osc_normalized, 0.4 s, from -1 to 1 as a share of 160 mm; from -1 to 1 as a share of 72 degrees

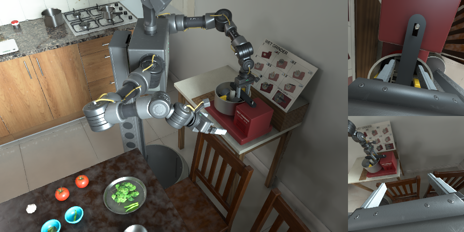R 355 -531 501, 68 44 -59, 58 -81 5, 110. L 585 19 232, 5 -9 -99, -85 -52 0, 59. Base. Camera 239 -1383 1314, -4 74 -67, 100 5 -1

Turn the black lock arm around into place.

[0.000, 0.000, 0.000, 0.000, 0.000, 0.000, -1.00, 0.001, -0.003, -0.007, 0.074, 0.043, 0.000, -0.02, 0.000, 0.000, 0.000]
